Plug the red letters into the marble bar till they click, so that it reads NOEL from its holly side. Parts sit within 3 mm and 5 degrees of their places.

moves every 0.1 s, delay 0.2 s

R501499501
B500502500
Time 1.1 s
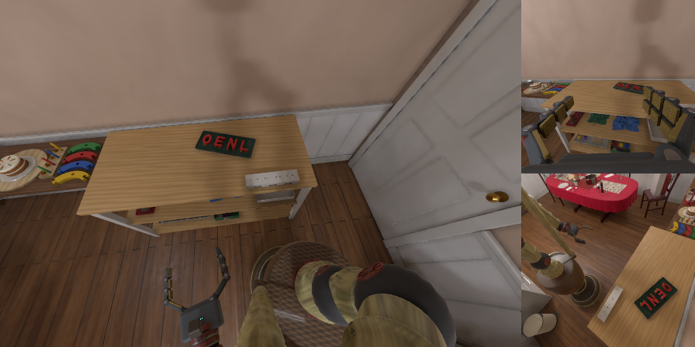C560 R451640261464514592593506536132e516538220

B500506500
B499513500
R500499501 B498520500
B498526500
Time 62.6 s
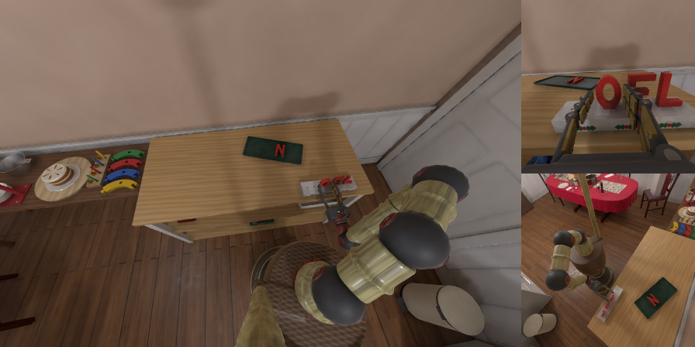C560 R589708349485507599599498515061e624605300

R493473485510480482500
R490471490513475477500
R488471495515472474500
R487473501518471473500
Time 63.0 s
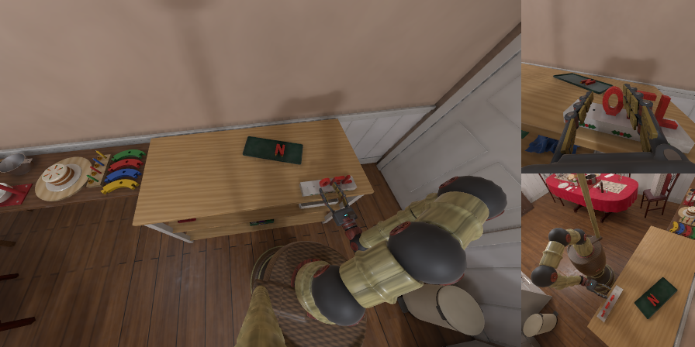C560 R587700344467502594592477533065e628599291

R486476505520471474500
R484479510522471474500
R484481513523472475500
R483483515524472476500
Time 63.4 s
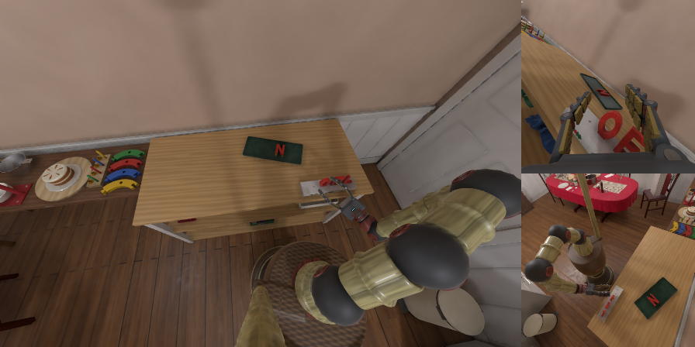C560 R581689345430500571553433552072e624586291

R482485516525472477500
R482487519526472479500
R481489521527473480500
R481490523528473481500
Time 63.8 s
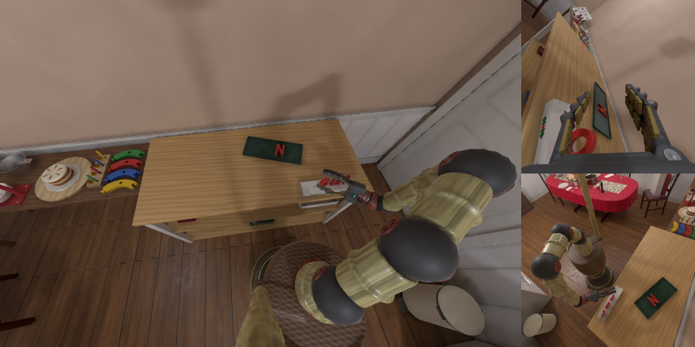C560 R575684351409507540508407536072e614580300

R480491524529472482500
R480493525529472484500
R479495526529471485500
R479496527530471486500
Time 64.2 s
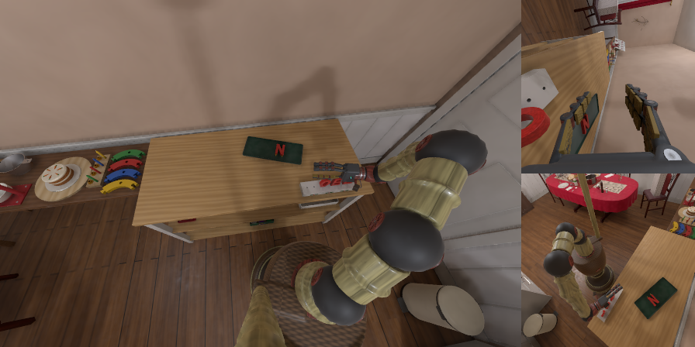C560 R567681361403522508477403493072e602577310

R478496529530470487500
R478498529530470489500
R478500530529469490500
R479503530529468490500
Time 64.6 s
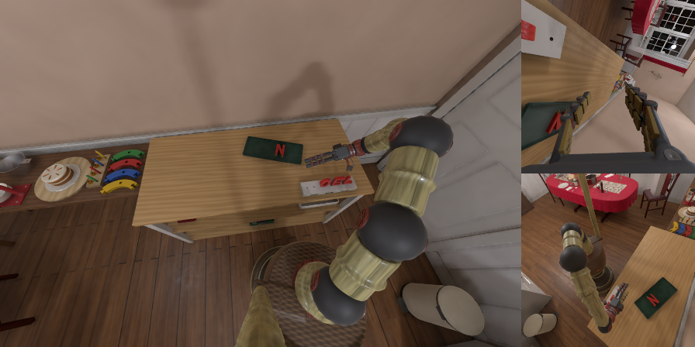C560 R559680372411542481475421444072e588576319

R479503531529468491500
R478505531529467492500
R478507532528466492500
R479510533527465492500
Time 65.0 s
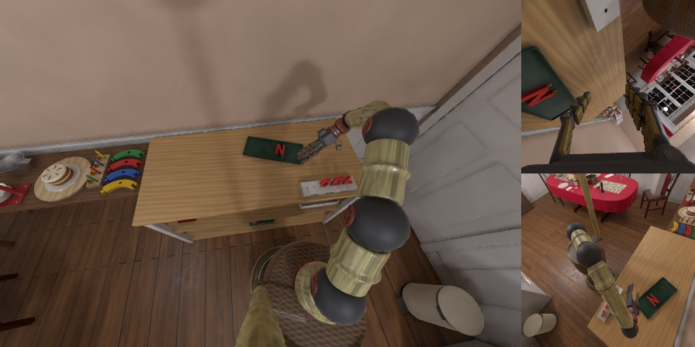C560 R551682385431563465501453412072e575578326

R480512534526465493500
R481514534526464493500
R482517534525463493500
R483520534524463493500
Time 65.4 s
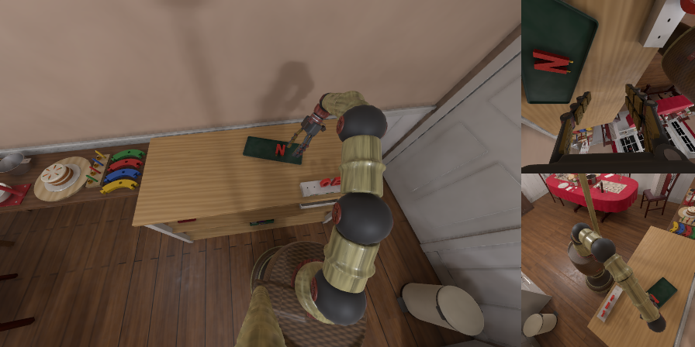C560 R543687399457583464544484412072e561581332

R484525535523463492500
R485530537523462492500
R486534537522463491500
R491535530518469492500
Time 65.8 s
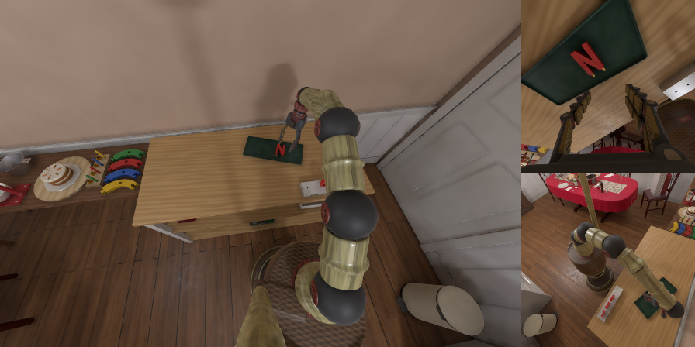C560 R536697414483596476583501445072e549586335

R495532523513477494500
R500526513508486496500
R501518506505493498500
R502509500
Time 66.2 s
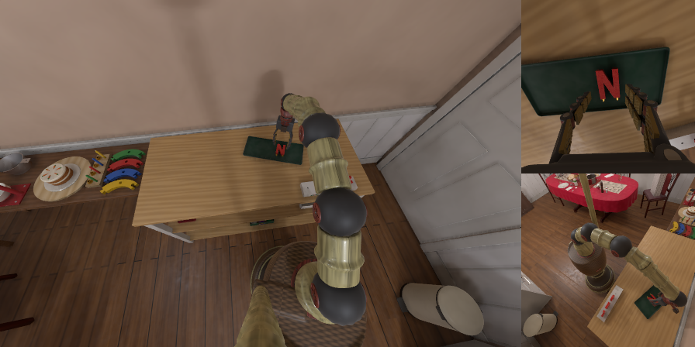C560 R533710425498600491598500478072e542593337

hold
hold
hold
hold
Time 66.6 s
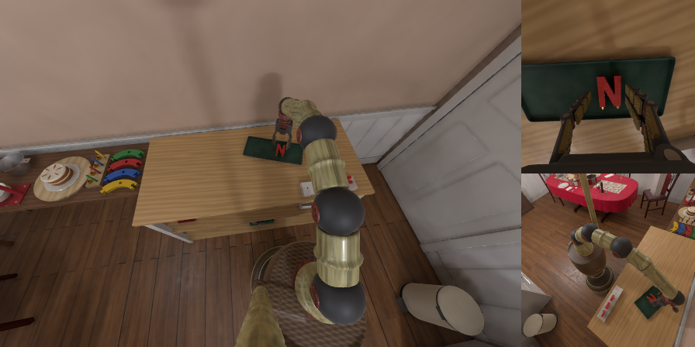C560 R533713426499600493598500480072e542594338

R502499498
R503499498
R503498498
hold
hold
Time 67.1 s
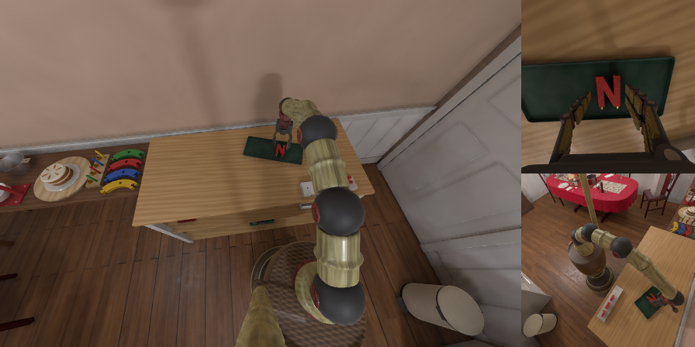C560 R533713426499600493598500479072e542594337

hold
R501503498
R501508498501499500500
R501512497
R501511498
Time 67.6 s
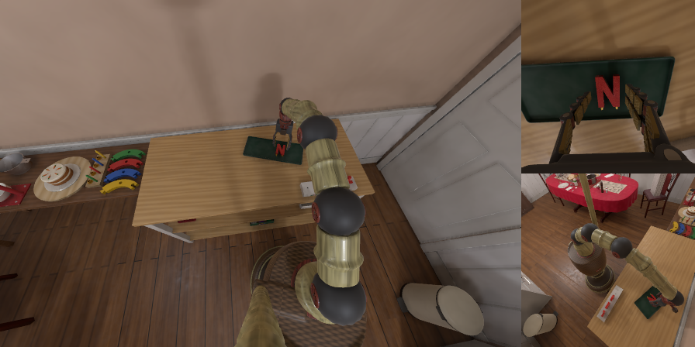C560 R534715426499600493598500480072e542595338

R501508498
R501506499
hold
R500500498
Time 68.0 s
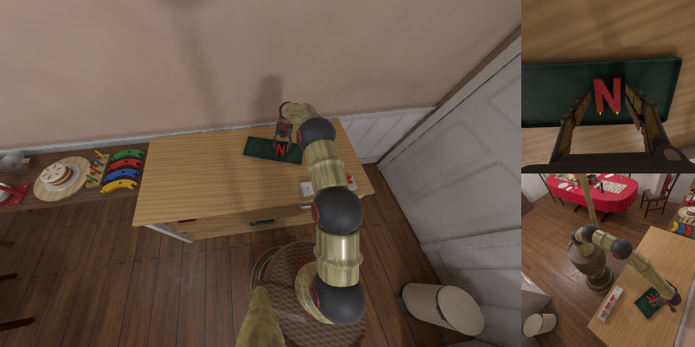C560 R534719425499600494598500480072e542597338

hold
hold
hold
R501498499500500500470
hold
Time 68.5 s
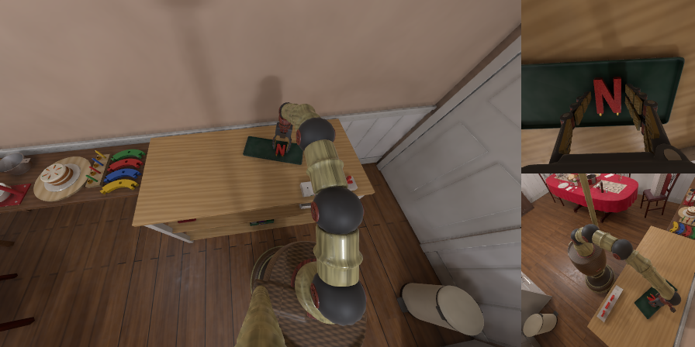C560 R534719425499600494598500480072e542598339

hold
hold
hold
hold
hold
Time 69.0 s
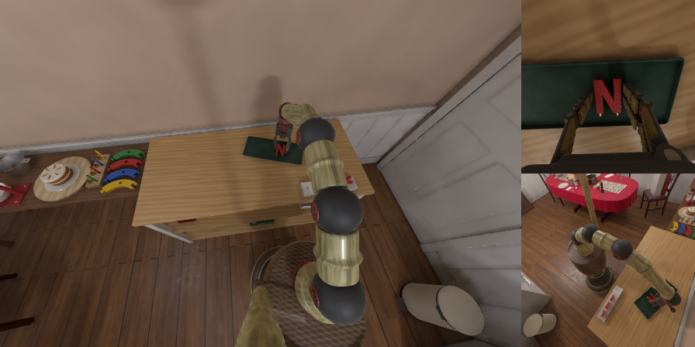C560 R534719425499600494598500480055e542598339

hold
hold
hold
hold
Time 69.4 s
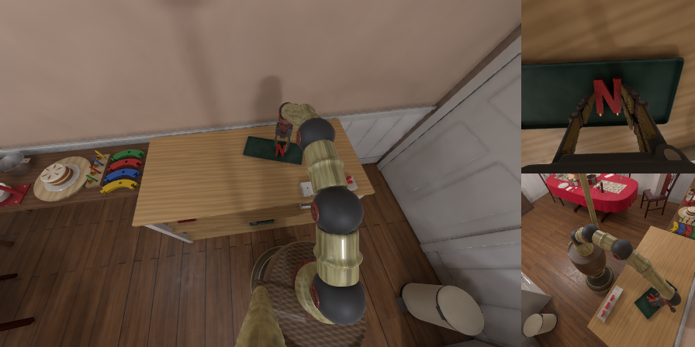C560 R534719425499600494598500480053e542598339

hold
R501491498
R501482498500501500500
R501474499498504501500
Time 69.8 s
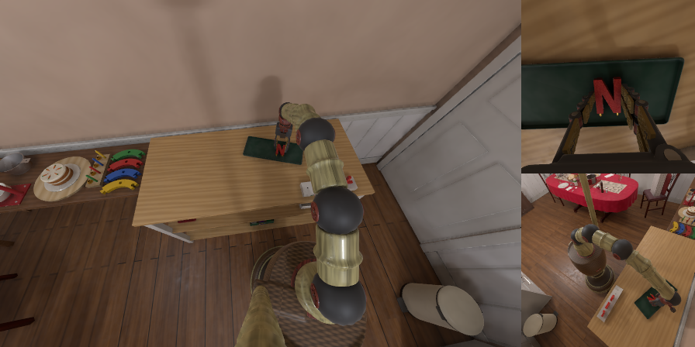C560 R534719425499600494598500480052e542597338

R502471498495508503500
R504471497490516505500
R507471494485524507500
R510472490480531509500
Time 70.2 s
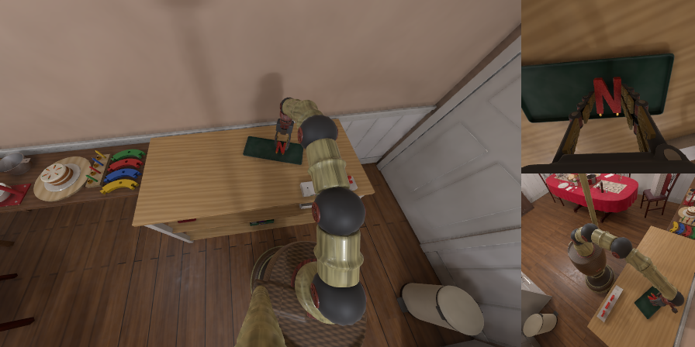C560 R534710425496599490596501473052e544594339

R512471486477535510500
R513472483475537509500
R513473481473537508500
R514475479472536508500
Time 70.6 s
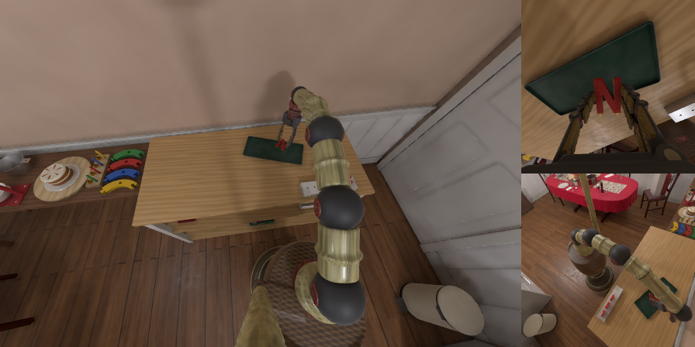C560 R538699421475592469575498434052e554602343

R514477478472535508500
R515478477471535508500
R515479475470534508500
R515480474469534508500
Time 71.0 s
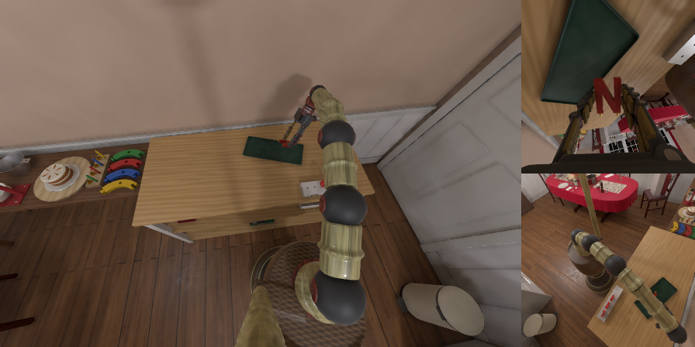C560 R543690414448574457537474411052e566606343

R515481474468533507500
R515482474467531508500
R515484473467530509500
R515486472467530509500
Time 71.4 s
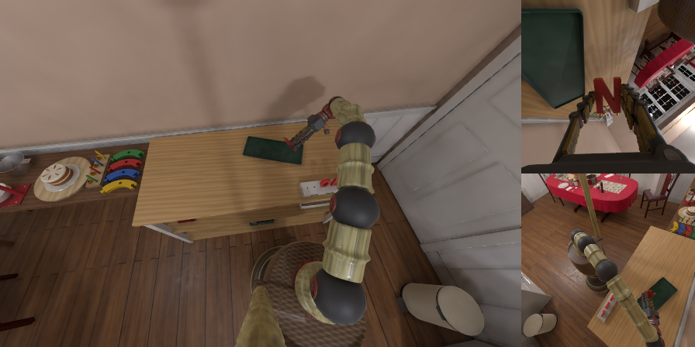C560 R548683404422549461500438421052e579601339

R515486472467529510500
R515486471467528511500
R514488471467527512500
R513490471467527513500
